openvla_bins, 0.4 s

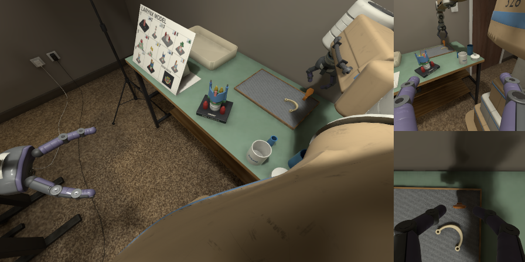R 546 -219 729, 26 32 91, 65 64 -41, 42, tips 0 -29 145, 0 29 147. L -235 61 347, 92 -9 39, 29 83 -48, 126, tips 0 75 146, 0 -74 147. Base. Camera 617, 0 -54 -84

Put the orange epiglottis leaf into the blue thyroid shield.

129 135 140 128 128 128 85 128 128 128 128 128 128 128 128 128 128 128 128 255 128 128 128 128 128 128 128 128 128
